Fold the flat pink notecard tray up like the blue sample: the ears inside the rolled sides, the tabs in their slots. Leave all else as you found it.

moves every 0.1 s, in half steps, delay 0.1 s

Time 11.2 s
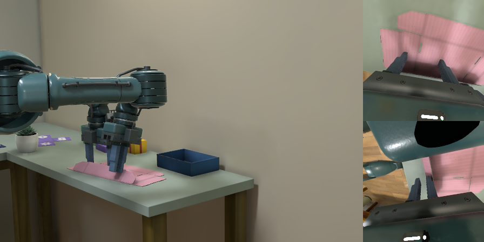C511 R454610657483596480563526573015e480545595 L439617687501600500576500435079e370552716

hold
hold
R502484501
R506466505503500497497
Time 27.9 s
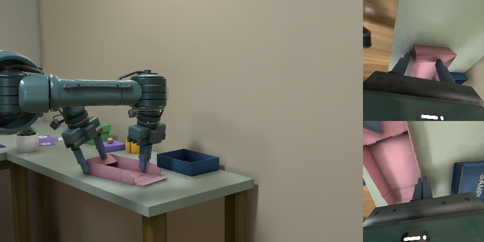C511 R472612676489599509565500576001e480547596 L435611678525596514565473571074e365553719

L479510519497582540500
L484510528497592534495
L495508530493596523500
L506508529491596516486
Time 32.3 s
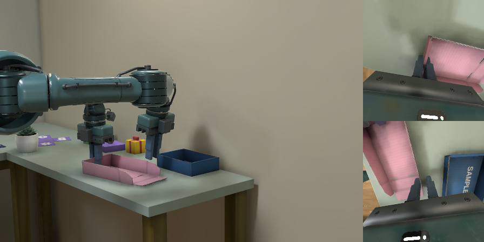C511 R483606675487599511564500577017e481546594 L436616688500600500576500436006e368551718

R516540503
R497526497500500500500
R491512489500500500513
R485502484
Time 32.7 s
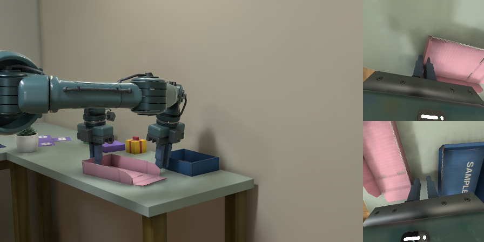C511 R483612675486598511564500577020e481549594 L436616688500600500576500436006e368551718

R478500483500500500521e507490480
R471500488
R466500497499500502513
R462502507
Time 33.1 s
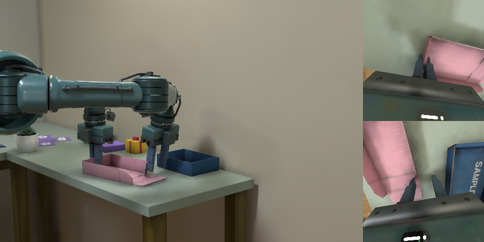C511 R479612672487598511564500577045e482548591 L436616688500600500576500436006e368551718

R460502516499500502489
R466500521
R472500523500500500475
R479500521
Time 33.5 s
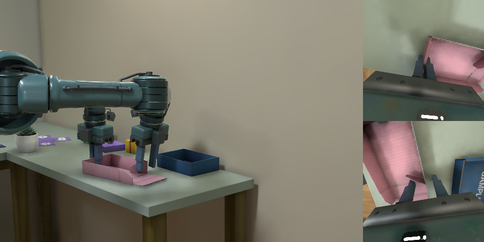C511 R471612676486599511564500577031e480548595 L436616688500600500576500436006e368551718

R484502518500500500478
hold
R498498506
R502488501502500501506
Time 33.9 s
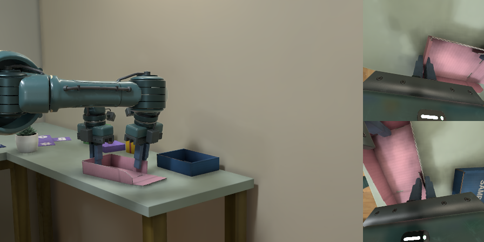C511 R469612678487599510564501577008e479548597 L436616688500600500576500436006e368551718

R501474498502500501518
R499464483
R490462465500500500509e513474464
R482474442e517478443
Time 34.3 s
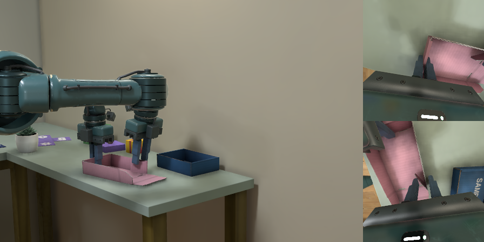C511 R468606676486598511564500577030e481545593 L436616688500600500576500436006e368551718

R472490425500500500506e518488431
R469500417e516496427
R467502413499500502505e510498424
R467502413e506498423
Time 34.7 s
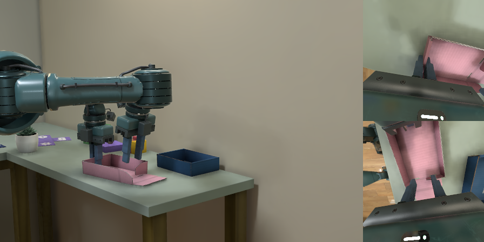C511 R462604660487598512564499577042e484543578 L436616688500600500576500436006e368551718

R467502416499500502505e503500426
R467512419e499502431
R472522428
R480536453
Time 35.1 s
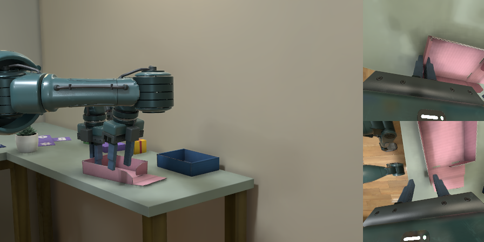C511 R456605643486598512564500577048e484543563 L436616688500600500576500436006e368551718

R492542482
R508532507
R520512523500500500504
R524502534
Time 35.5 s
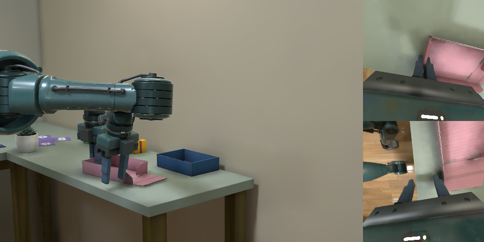C511 R455612640486598511564500577048e484546563 L436616688500600500576500436006e368551718

R521500537
R514502542
R509502545
R495500546
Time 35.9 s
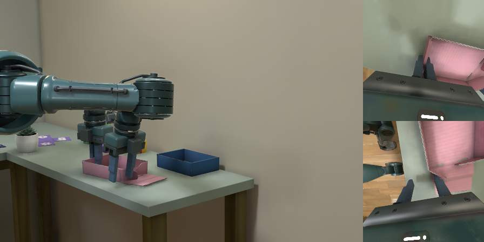C511 R458612648486598511564500577052e484547570 L436616688500600500576500436006e368551718

R483500541500500500486
R475500532e497498540
R473502525500500500475e497496534
R474500517e497498524
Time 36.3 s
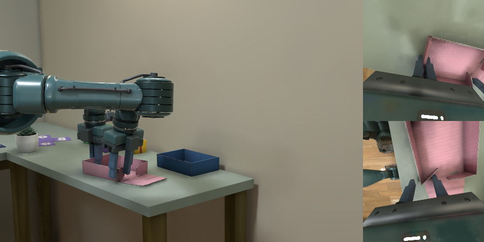C511 R455612656486598511564500577035e484547578 L436616688500600500576500436006e368551718

R481500513500500500479e498496517
R491500508e498500511
Re499502504
R499502502500500500497
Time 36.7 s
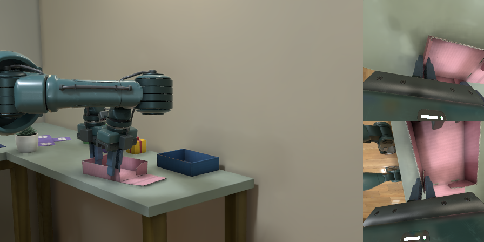C511 R452612658487599511564500577009e484546581 L436616688500600500576500436006e368550718

hold
hold
hold
R498488496500498503509 L499506502
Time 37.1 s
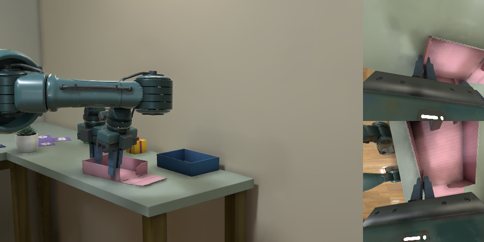C511 R452612658488599511565499576007e484546581 L436616688500600500576500435006e368550718

R502472494499502504516 L499502502
R518458489495518509500 L499502502
R536458483492540512505
R548472481490556518500
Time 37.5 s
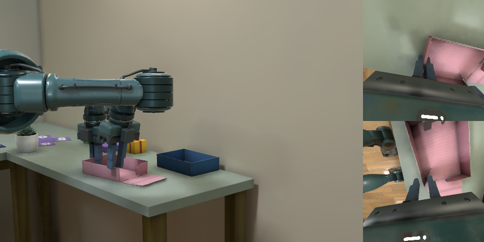C511 R455605656484598511574505567022e484544577 L436616688500600500576500435006e368550718

R554486481489566522500
R555494482489570522500e502498462
R555496482487572521497e502494462
R557498483487572521500
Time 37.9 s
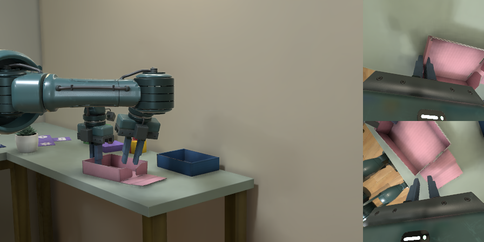C511 R466602652475596514595521523018e485543569 L436616688500600500576500436006e368551718

R557500483487572524500
R556500485489570522500 L500502500494500495500
R556500485489570522496 L500502500491500489500
R556504485489570522500 L499502502488500487500
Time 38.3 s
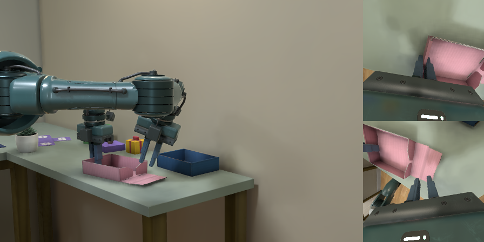C511 R480602648468592522586538466014e484545562 L436615688505600496576493436006e365551720

R556514485487566521500e497502476 L497502500486500485500
R538530490491544513500e498504487 L497502500486498485500
R515542497498522506500 L500502500488498487500
R487534512500508503500 L500502500494500492500
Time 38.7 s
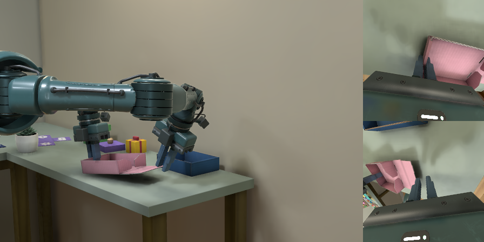C511 R486607647467590527570543443014e484546559 L435615688514598488575481437006e358554723

R469512526503502503508
R465494531506500505500 L500502500503500505500
R472488523508500509510 L500502500509500511500
R473488522508498512500 L503502497512500513500
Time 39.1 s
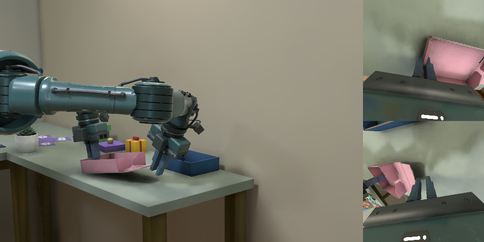C511 R480607652463588531567548443014e484548561 L435615688510599492576487436006e360553722

R471488525509498511500 L503502497511500515500
R472486523509500511500 L503502497511500515500
R472486523508500509500 L503502497512500513500
R471490525505500507500 L501502498508500509500
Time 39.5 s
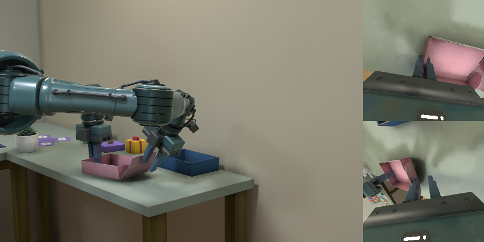C511 R474605656457583535564555447024e484549563 L435615688502600499577498436006e366551719

R471492525505500504500
R473492522e501496514
R477494520e501494514
R480498517e501496514
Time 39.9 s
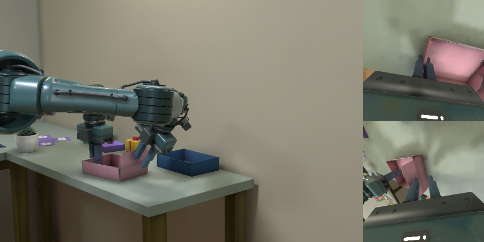C511 R469604661456582537563557448024e484549566 L436616688500600500577500436006e368550718

R483506514e501500514
R487510512
R488510511
R491512508
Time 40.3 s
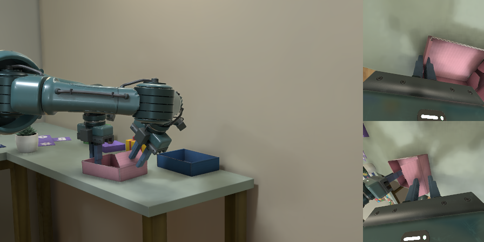C511 R466605663456582537563557448024e484549568 L435616688500600500577500436006e368551718

R492514506
R493514505497500497500
R495514503495500496500
R496510502495500496500
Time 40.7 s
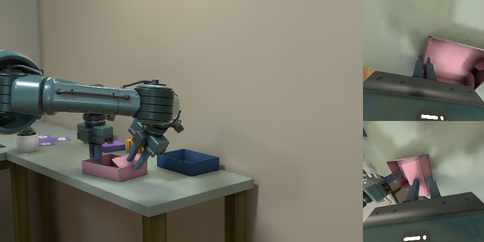C511 R465607664457583536564556447024e484550570 L435616688500600501577500436006e368551718

hold
R500504500
hold
hold
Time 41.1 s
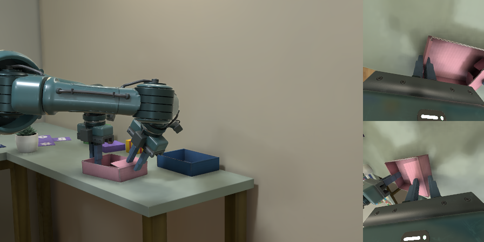C511 R465608664458584535564555446024e484550570 L435616688500600500577500436006e368551718

R500508500492500493500
R497514500486500485500
R496520502480498477500
R496524502477498472503
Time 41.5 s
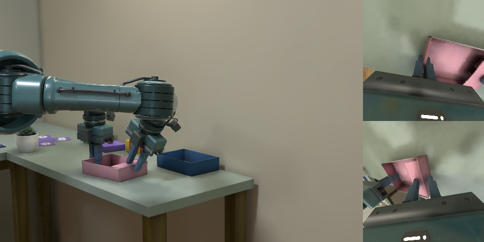C511 R465608664466589529569545443024e484547574 L435616688500600501577501436006e368551718

R493534502472500468500
R492542503469500468500e494476569
R490550502470500471500e488482572
R490556502473500474490e485488569
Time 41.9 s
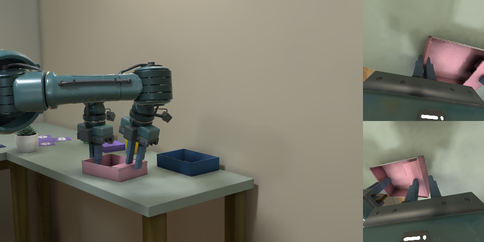C511 R465607664487598512576518437025e483540584 L435616688500600501577501436006e368550718

R496558499477500478500e486500559
R503504503499500502500e501502496 L503504503
R503506503505500507506e504506490
hold
